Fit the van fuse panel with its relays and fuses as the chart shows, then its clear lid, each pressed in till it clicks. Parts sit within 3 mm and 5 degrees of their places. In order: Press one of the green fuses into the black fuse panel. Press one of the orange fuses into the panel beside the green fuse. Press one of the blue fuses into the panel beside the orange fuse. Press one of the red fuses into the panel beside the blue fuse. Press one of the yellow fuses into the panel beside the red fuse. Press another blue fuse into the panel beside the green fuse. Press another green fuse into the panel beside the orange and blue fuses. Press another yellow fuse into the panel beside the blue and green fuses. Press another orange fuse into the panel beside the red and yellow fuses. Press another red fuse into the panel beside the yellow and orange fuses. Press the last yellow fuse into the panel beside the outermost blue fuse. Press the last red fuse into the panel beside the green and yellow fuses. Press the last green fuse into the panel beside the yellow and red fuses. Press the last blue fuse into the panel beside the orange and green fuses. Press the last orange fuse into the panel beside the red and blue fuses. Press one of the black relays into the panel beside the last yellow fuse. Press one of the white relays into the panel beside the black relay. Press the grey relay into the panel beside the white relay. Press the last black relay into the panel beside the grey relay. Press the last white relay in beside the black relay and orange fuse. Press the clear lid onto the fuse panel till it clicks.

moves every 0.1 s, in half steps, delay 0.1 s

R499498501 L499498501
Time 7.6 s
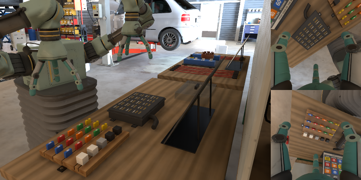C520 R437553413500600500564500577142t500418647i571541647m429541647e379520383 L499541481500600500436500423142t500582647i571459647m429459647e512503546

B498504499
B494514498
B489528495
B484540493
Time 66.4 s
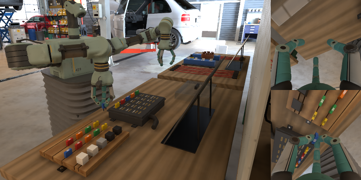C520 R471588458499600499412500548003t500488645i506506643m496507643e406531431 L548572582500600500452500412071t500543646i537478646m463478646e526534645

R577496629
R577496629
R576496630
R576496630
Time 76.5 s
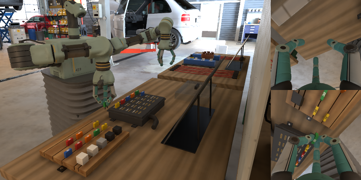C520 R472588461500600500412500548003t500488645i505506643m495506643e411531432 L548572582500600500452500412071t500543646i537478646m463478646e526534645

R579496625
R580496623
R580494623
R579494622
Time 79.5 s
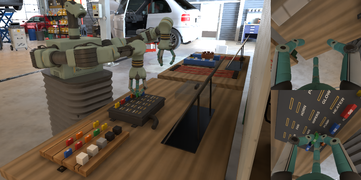C520 R504598508500600500414500551003t500488644i505506643m495506643e451539462 L548572582500600500452500412071t500543646i537478646m463478646e526535645

R496516499
R496516499t500534473
R496518499
R496518499
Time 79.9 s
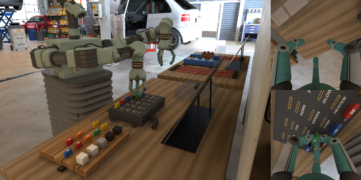C520 R504599508500600500414500551003t500488644i505506643m496506643e451540462 L548572582500600500452500412071t500543646i537478646m463478646e526535645

R497522500
R497522500
hold
hold
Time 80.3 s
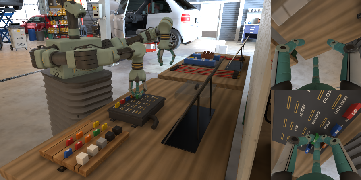C520 R504600508501600500414500551003t500488644i505506643m496507643e451541462 L548572582500600500452500412071t500543646i537478646m463478646e526535645

hold
R496506499t500519489i479486483m521485482
R496498499t500501500i499500500m501500500
R496496499t500499500i501501500m499501500
Rt500498500i502501500m498501500
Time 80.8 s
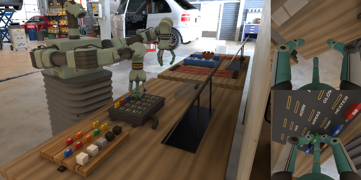C520 R504600508500600500414500551007t500486645i507508644m494508644e451541462 L548572582500600500452500412071t500543646i537478646m463478646e526535645

Rt500498499i502500499m498500499
R494492500
R497480500t500499500
R496468499t500499500
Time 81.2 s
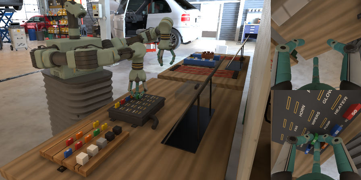C520 R504600508500600500414500551010t500484644i508508643m492508643e451540462 L548572582500600500452500412071t500543646i537478646m463478646e526535645

R489452486
R475442469
R454450436t500500501i504501502m495502502
R432466409500498500500t500499501i506502502m493502502
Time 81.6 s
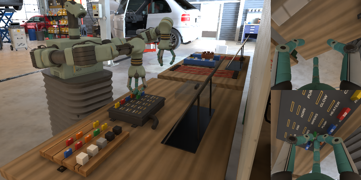C520 R502593504500600500414500551012t500483645i509508643m491509644e448535459 L548572582500600500452500412071t500543646i537478646m463478646e526535645

R418486389t500498502i507502503m493501503
R411496379t500498501i505501502
R410502375t500498501m497500501e397508410
R410502375
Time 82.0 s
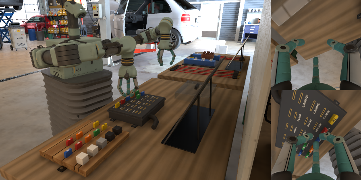C520 R489591487501600500413500550021t500481646i516510646m484510647e433534444 L548572582500600500452500412071t500543646i537478646m463478646e526535645

R409504377i501500500
R409504377500498500500
R409504377
R411504377
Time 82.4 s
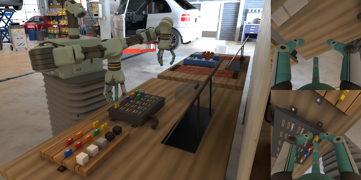C520 R475592468501600500413500549023t500481647i516510646m483510646e414535433 L548572582500600500452500412071t500543646i537478646m463478646e526534645

R416506384
R421512392499498501500
R432520409
R445528428
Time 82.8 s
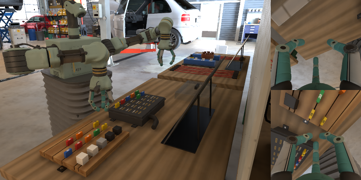C520 R463594451500600500412500548023t500481647i517510646m483510646e397535427 L548572582500600500452500412071t500543646i537478646m463478646e526534645

R463532452
R477530474
R489520489
R494510497500500500500
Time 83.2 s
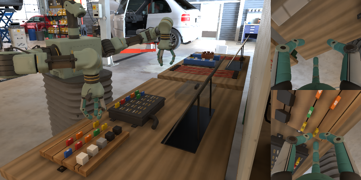C520 R459599445500600500412500548023t500481647i517510646m483510646e391538426 L548572582500600500452500412071t500543646i537478646m463478646e526534645

hold
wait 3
R497498500
R497506500
R496520501
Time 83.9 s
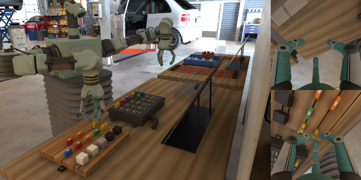C520 R459599445500600500412500548023t500481647i517510646m483510646e391538426 L548572582500600500452500412071t500543646i537478646m463478646e526534645

R497530503
R496536501
R497530500t500505500i496498500m504498500
R497522500
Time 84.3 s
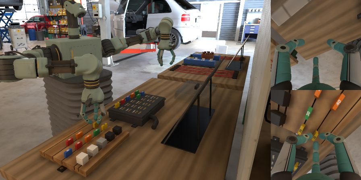C520 R459604445500600500412500548021t500482647i516509646m484509647e391542425 L548572582500600500452500412071t500543646i537478646m463478646e526534645

R497514500t500505500i496498500m504497500
Rt500505500i496497500m504497500
Rt500499500i496497500m500499500
Rt500499500i496497500m499500500
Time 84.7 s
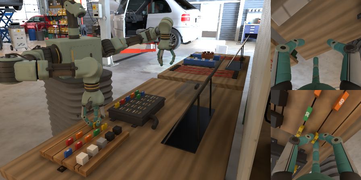C520 R459606445500600500412500548013t500485647i512508647m488508647e391543425 L548572582500600500452500412071t500543646i537478646m463478646e526534645

Ri495496499
Rt500510496i491494495m510494495
Rt500526485i474484479m529483479
Rt500537472i463478459m539477460
